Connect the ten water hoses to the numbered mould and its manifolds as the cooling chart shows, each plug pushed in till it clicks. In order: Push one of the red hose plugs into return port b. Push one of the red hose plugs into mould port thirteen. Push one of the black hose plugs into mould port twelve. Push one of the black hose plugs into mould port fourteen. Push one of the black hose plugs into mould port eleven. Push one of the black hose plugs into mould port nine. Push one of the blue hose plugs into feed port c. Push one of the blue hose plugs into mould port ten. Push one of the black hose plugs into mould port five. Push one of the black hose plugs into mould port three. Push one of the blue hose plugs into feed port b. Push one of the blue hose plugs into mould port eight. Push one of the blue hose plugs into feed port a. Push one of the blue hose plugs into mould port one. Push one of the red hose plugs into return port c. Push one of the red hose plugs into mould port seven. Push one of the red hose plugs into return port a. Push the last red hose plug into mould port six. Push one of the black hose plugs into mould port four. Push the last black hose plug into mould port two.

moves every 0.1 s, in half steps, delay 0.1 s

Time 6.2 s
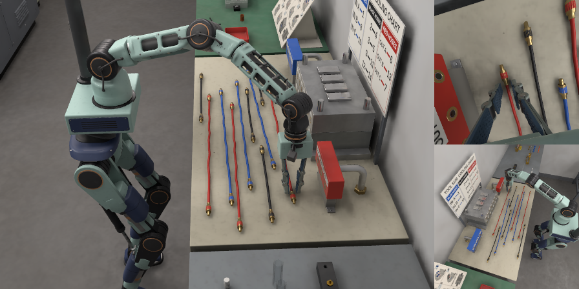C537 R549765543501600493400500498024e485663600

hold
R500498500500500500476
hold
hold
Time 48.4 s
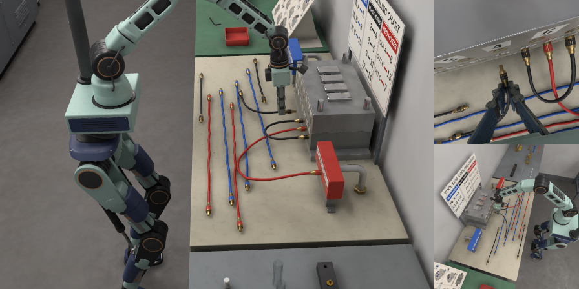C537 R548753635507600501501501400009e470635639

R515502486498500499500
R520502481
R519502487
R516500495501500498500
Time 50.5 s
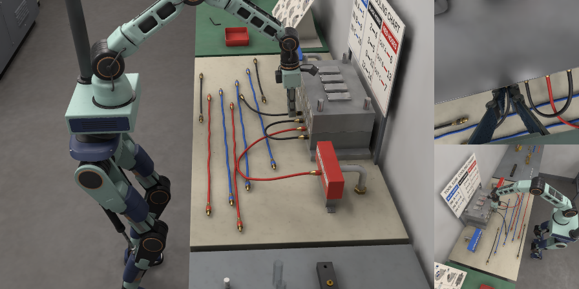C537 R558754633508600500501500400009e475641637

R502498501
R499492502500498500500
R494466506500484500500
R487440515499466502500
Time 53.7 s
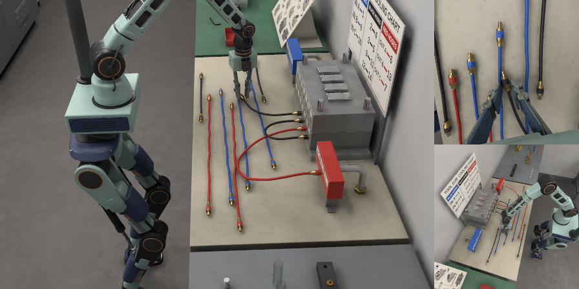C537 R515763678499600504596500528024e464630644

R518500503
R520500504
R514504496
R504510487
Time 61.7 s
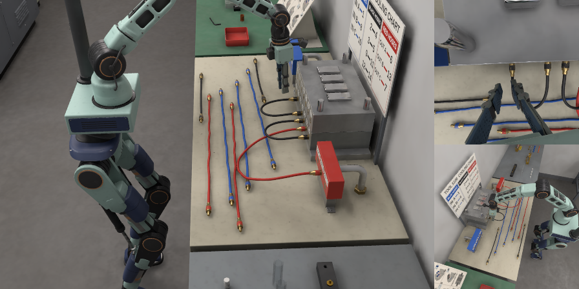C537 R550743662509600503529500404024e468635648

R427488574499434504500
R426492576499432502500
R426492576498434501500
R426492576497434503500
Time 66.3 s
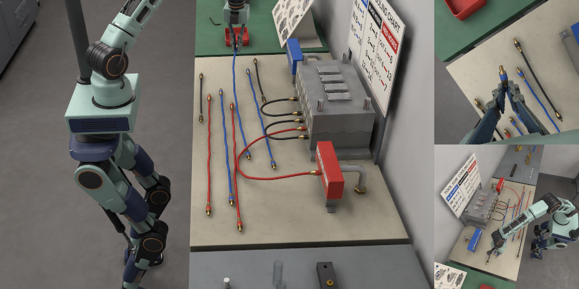C537 R511738738499600507595503468009e454639674

R537492507503556503500
R547500456506560502500
R552502432506562502500
R552504426504562501500
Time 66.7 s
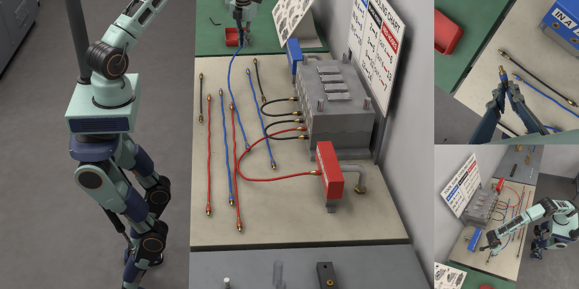C537 R521737734501600510571507430009e456641673

R550506427501562502500
R550506427502562501500
R550506427502562501500
R555512431500558500500
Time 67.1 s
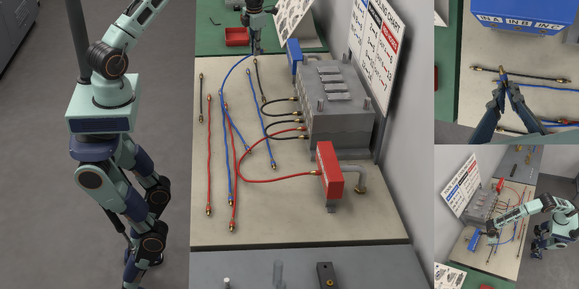C537 R532739718504599510530509405009e459639668

R562524442500552500500
R563534459501540498500
R552538480501522498500
R533528495
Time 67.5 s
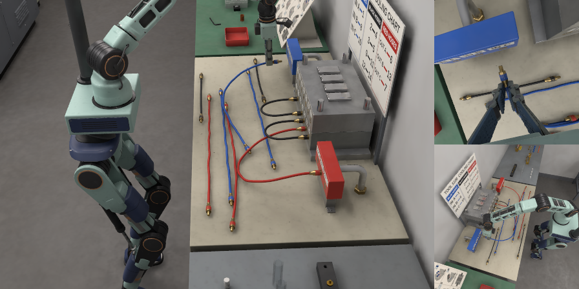C537 R545745709506599509501509400009e466647667

R514514502
hold
hold
hold
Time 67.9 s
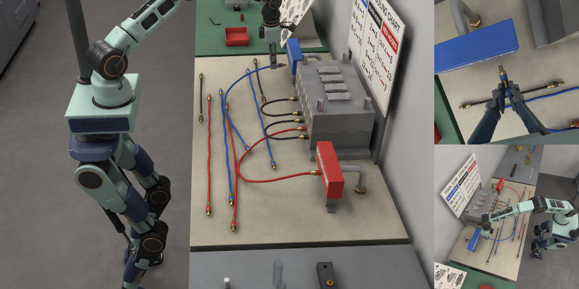C537 R547747709507599509501509400009e467649668

hold
R509500492500500506500
R519500485500500513500
R521502486
R517502493
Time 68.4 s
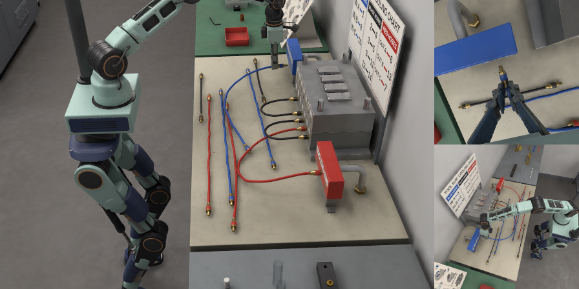C537 R549747708503600509500508400009e470653667

R515498498
R517500499
hold
R504502499
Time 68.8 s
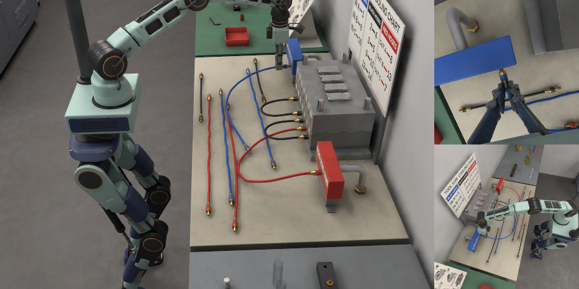C537 R553747707501600509501509400009e474658665

hold
hold
R513500500
R521498500499498498500
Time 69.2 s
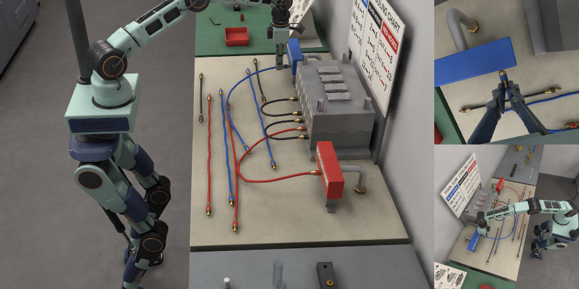C537 R553747707501600509500509400009e474659665

R527498500
R530498499
R538496499
R540496500500502492500
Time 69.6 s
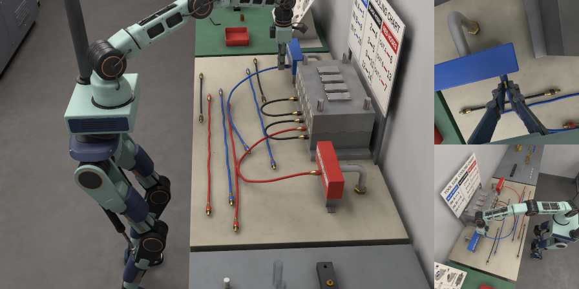C537 R556747707500600508501508400009e478667665

hold
R529498501
R513500500502500492500
R496502499502500494500
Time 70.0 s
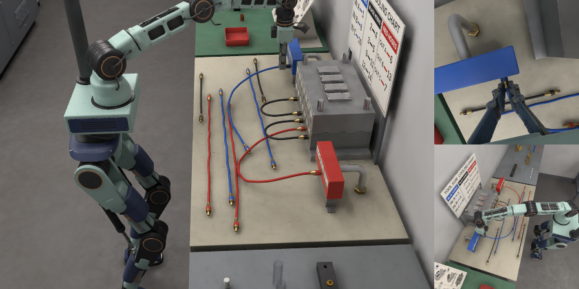C537 R556747707500600508501508400009e478668665

R494502498
R494500498
R496500499
hold
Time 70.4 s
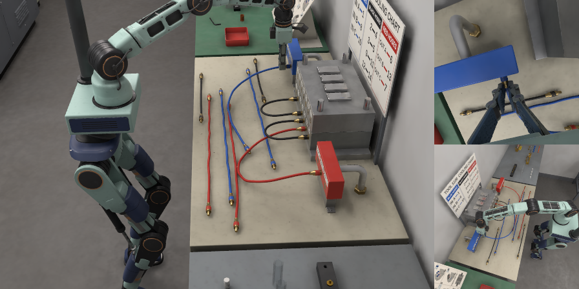C537 R556747707502600509501509400009e475661665

R496500499499500502514
R498498499
R500498500
R501496502
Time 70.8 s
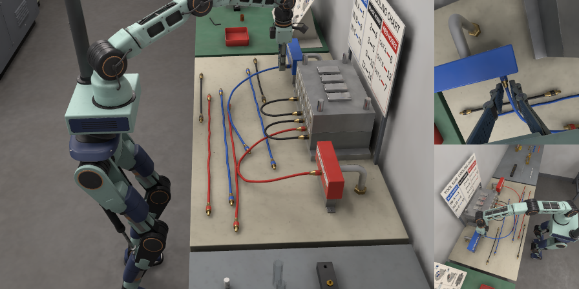C537 R556747707501600509501509400023e476662665

R500492500500502500500
R496468493500508500500
R492446479500518500500
R477450445501528498500
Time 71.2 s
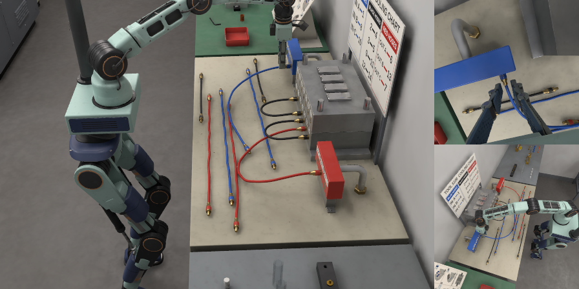C537 R555742706502600508496508400023e475660665

R462468411499536498500e448392480
R455484394498536499500e448408478
R454494390498536501500
R454502390495536503500
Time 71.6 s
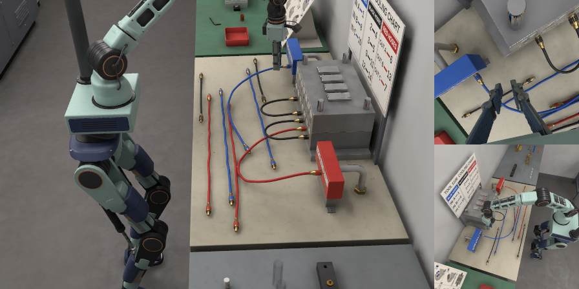C537 R547736683506600507468508406023e463636658

R452502389495536503500
R452502391495536503500
R454502392493536502500
R454502392493534502500
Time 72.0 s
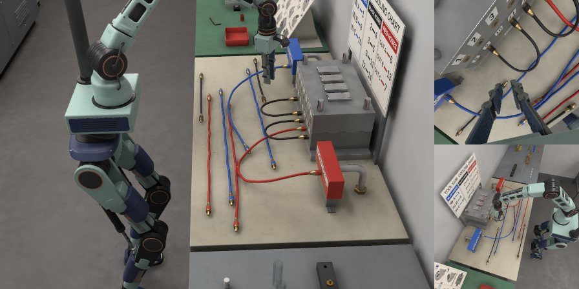C537 R537736659506600501442505418023e455625652

R454502392495534503500
R454502390495536503500
R454502390495536503500
R455502394497534503500
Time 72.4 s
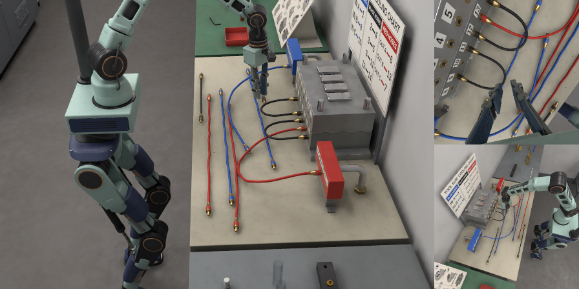C537 R528737637505600498425502434023e451620646

R454502392497534503500
R454500392497536503500
R458500399498534501500
R465502416498528499500
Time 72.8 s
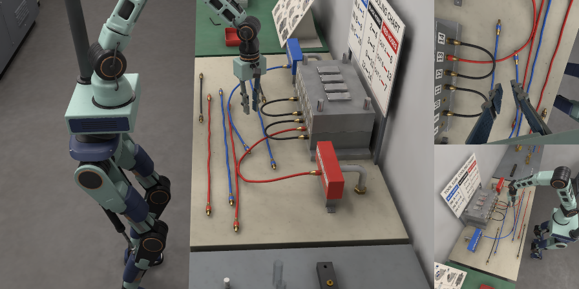C537 R518737611502600495409500459023e448616638

R471502437498520499500
R485500466498510501500
R497500491
R500500500
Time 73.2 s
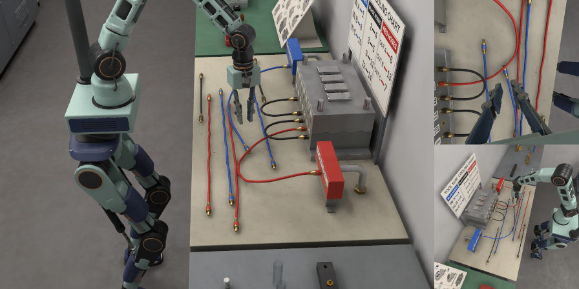C537 R514737602502600494405500468023e448616635

R500500500500500500500
hold
R502504501e506504508
R501526504
